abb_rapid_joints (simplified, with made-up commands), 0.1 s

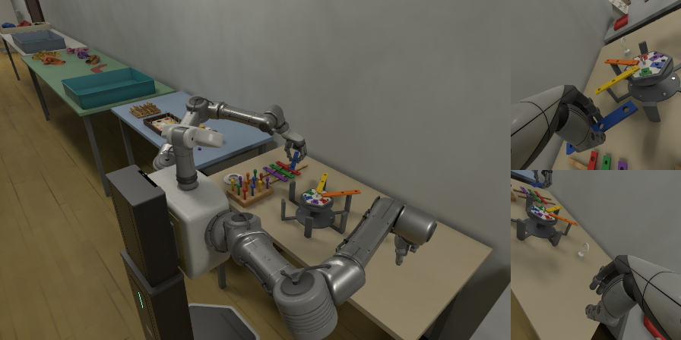R joints 83 130 -75 122 120 -56 -11, 416 -555 217, 1 0 -100, 94 34 1, 28, tips 15 29 134, 26 73 135, 7 73 135, -11 43 71. L joints 95 63 -82 108 95 -49 15, 668 115 158, 1 1 -100, -61 79 0, 18, tips 16 -34 134, 26 -68 135, 7 -68 135, -11 -46 60. Torso joints 563. Base. Camera -362 -841 952, 54 66 -52, 77 -64 -1
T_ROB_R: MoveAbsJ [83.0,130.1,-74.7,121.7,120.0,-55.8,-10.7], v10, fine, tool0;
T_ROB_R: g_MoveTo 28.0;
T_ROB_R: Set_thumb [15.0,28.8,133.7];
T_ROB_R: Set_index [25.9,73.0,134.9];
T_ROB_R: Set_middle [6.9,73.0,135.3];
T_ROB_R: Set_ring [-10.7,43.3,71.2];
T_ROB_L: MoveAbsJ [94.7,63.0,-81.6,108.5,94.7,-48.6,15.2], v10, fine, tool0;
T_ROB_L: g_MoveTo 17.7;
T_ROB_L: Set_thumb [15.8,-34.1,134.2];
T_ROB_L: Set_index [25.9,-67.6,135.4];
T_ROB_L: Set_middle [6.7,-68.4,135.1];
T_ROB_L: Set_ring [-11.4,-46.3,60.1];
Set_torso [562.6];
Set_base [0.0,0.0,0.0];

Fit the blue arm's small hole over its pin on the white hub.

T_ROB_R: g_MoveTo 28.2;
T_ROB_R: Set_thumb [15.2,28.6,133.8];
T_ROB_R: Set_ring [-10.7,43.2,71.3];
T_ROB_L: MoveAbsJ [93.5,60.6,-76.9,110.0,104.3,-50.8,-0.1], v300, fine, tool0;
T_ROB_L: g_MoveTo 2.7;
T_ROB_L: Set_thumb [15.8,-43.1,132.2];
T_ROB_L: Set_index [24.9,-62.6,134.4];
T_ROB_L: Set_middle [6.6,-65.2,133.8];
T_ROB_L: Set_ring [-11.6,-46.3,59.9];
